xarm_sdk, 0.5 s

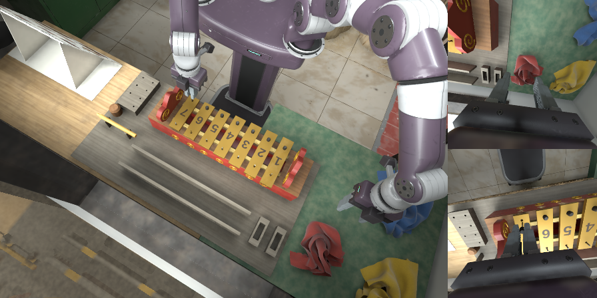R 343 -46 942, 0 0 -100, -2 100 0, 10. L 458 519 1007, 10 -1 -99, -1 100 -1, 50. Base. Camera 716 249 1675, -33 -14 -93, -50 87 5
right.set_servo_cartesian([343.2, -46.1, 942.0, -179.8, -0.2, -178.7])
right.set_gripper_position(94)
left.set_servo_cartesian([458.0, 519.2, 1006.7, -179.6, 5.7, -179.5])
left.set_gripper_position(448)
base.move(0.0, 0.0, 0.0)

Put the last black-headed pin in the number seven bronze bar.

right.set_servo_cartesian([341.8, -46.9, 932.3, -180.0, -1.6, -178.7])
right.set_gripper_position(4)
left.set_servo_cartesian([458.1, 519.3, 1006.5, -179.6, 5.7, -179.5])
base.move(-0.1, 0.1, 0.0)
